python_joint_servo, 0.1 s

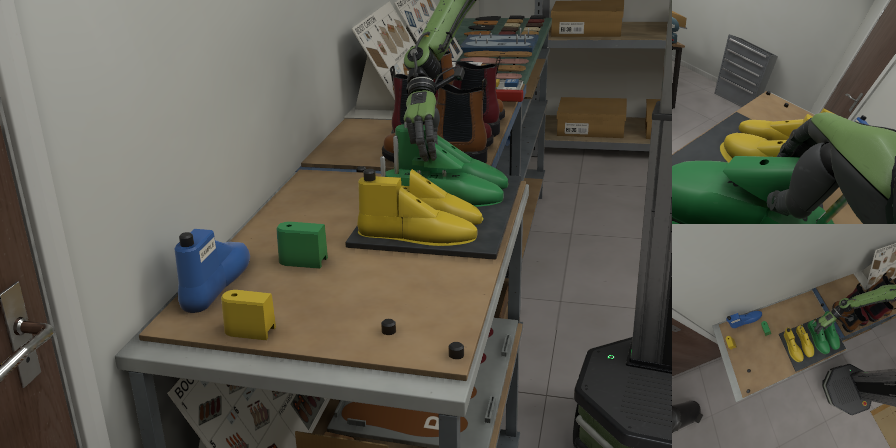R joints -42 80 75 29 82, 378 -536 128, 21 21 -95, 97 11 24, 34, tips 15 22 124, 23 71 125, 6 71 125, -10 43 56. Torso joints 850. Base. Camera 2016 41 746, -82 -41 -41, -42 90 -7
arm.servo_j([-0.734, 1.395, 1.313, 0.500, 1.430])
arm.gripper.move(0.034)
arm.move_thumb(0.015, 0.022, 0.124)
arm.move_index(0.023, 0.071, 0.125)
arm.move_middle(0.006, 0.071, 0.125)
arm.move_ring(-0.010, 0.043, 0.056)
torso.move(0.850)
base.move(0.000, 0.000, 0.000)

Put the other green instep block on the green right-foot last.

arm.servo_j([-0.734, 1.404, 1.312, 0.507, 1.438])
arm.gripper.move(0.019)
arm.move_thumb(0.018, 0.052, 0.114)
arm.move_index(0.022, 0.055, 0.121)
arm.move_middle(0.006, 0.056, 0.120)
torso.move(0.824)
